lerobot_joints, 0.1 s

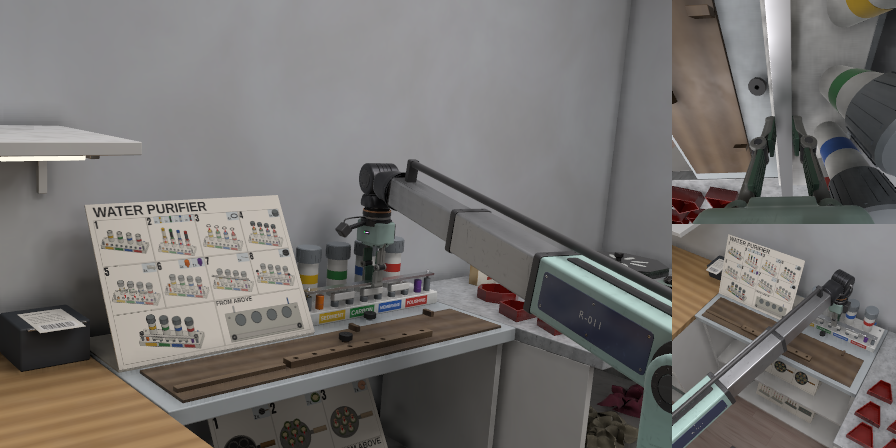R joints 14 98 223 223 0 -98 76, 919 -224 77, 0 0 -100, 100 0 0, 19. Torso joints 546. Base. Camera -327 943 495, 75 -64 -17, -64 -77 6
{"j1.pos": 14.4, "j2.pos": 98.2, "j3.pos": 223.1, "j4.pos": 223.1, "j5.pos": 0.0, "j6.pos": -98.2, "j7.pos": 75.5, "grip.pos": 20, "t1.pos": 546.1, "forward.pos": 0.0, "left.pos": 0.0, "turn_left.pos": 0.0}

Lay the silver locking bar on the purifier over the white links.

{"j1.pos": 14.4, "j2.pos": 97.7, "j3.pos": 222.4, "j4.pos": 222.4, "j5.pos": 0.0, "j6.pos": -97.6, "j7.pos": 75.5, "grip.pos": 0, "t1.pos": 546.2, "forward.pos": 0.1, "left.pos": 0.0, "turn_left.pos": 0.0}
